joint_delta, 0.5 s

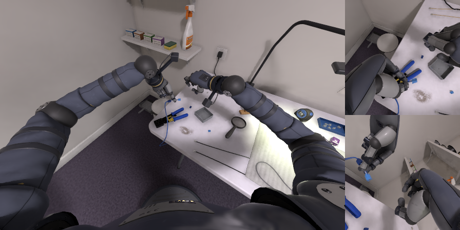R joints 43 49 -41 119 43 -50 10, 583 -146 949, 51 12 -85, 62 63 46, 5, tips 18 32 106, 18 62 107, 7 43 74, -10 40 66, -22 39 60. L joints 75 20 -69 97 65 -81 90, 533 -55 928, -29 -48 -83, -93 -8 37, 0, tips 15 -39 124, 17 -51 125, 7 -45 63, -10 -43 56, -22 -42 50. Torso joints 616. Base. Head -6 52. Camera 126 -8 1321, 62 -6 -78, -10 -100 0

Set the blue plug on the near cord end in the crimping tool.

R537478460460529513452501t500500500i500500500m500500500r500500499l500500500 L537532433579420499406500t502491497i502509497m500500500r500501500l501500500 B500500500
